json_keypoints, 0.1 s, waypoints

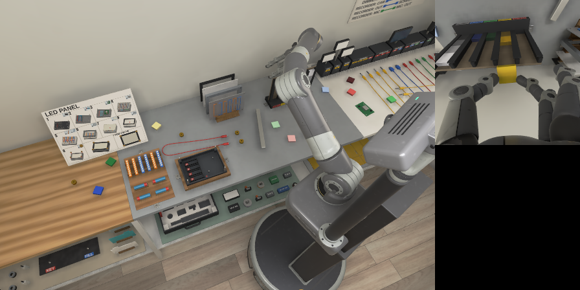R 663 -349 240, 38 -13 -92, 40 91 4, 35, tips 0 -30 176, 30 100 173, 0 29 178, -30 100 173. Base. Camera -49 676 1334, 43 -33 -84, -62 -79 0
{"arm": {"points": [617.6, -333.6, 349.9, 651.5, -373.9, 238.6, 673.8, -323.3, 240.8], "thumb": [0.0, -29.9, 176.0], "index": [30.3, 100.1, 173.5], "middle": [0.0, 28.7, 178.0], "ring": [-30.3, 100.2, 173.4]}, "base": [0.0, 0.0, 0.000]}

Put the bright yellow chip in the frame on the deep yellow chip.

{"arm": {"points": [596.2, -325.3, 344.4, 649.3, -365.4, 242.5, 665.3, -327.4, 244.2], "thumb": [0.0, -24.4, 175.1], "index": [30.3, 100.2, 173.4], "middle": [0.0, 20.2, 176.0], "ring": [-30.3, 99.9, 173.3]}, "base": [-0.6, 0.0, 0.000]}
